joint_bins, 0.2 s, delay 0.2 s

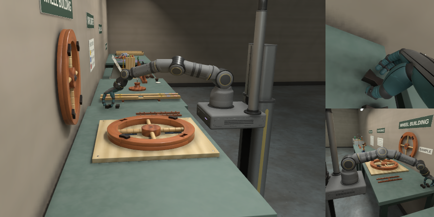R joints 3 70 -38 47 51 36 -4, 701 -186 22, 10 15 -98, 86 -52 1, 38, tips 12 14 104, 18 65 106, 3 65 106. Torso joints 523. Base. Camera 629 1592 463, -14 -96 -26, -99 14 1

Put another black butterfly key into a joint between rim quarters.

128 128 128 128 128 128 128 74 128 130 128 128 125 128 128 125 128 128 128 128 128
